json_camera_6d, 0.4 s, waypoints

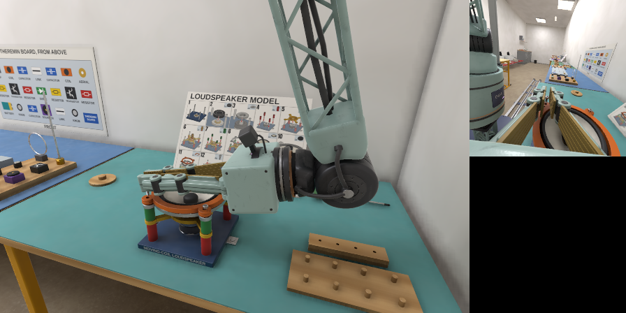R -156 46 491, -95 7 29, 25 -34 91, 9. Camera 375, 2 -93 -36
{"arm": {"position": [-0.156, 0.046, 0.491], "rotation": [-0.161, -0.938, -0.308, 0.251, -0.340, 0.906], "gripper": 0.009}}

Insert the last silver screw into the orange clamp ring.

{"arm": {"position": [-0.157, 0.050, 0.492], "rotation": [-0.173, -0.934, -0.312, 0.250, -0.348, 0.904], "gripper": 0.000}}
